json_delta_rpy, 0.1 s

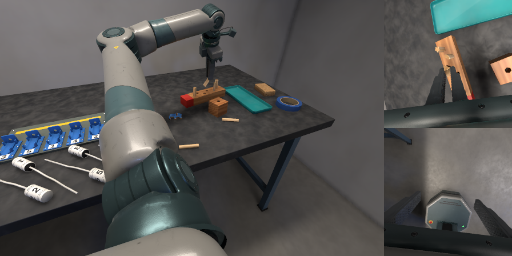R 516 79 987, 0 0 -100, 0 -100 0, 128. L 410 833 977, 16 33 -93, 5 -94 -32, 13. Camera 81 86 1273, 24 76 -60, 95 -31 0

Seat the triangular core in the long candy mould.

{"right": {"position": {"x": -0.1, "y": 0.7, "z": 0.0}}, "left": {"position": {"x": -1.5, "y": 4.7, "z": 1.8}, "rotation": {"roll": -1.9, "pitch": -3.6, "yaw": 0.7}, "grip": 0.00}}
